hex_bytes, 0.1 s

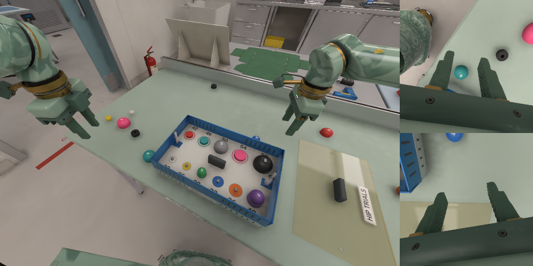R 294 343 328, 0 100 0, 22 1 98, 58. L -307 294 265, 0 100 1, 7 -1 100, 36. Base. Camera 456, 0 76 65, 100 0 0

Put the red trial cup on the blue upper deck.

6D488584780080080078E800800800800800800AC4800800800
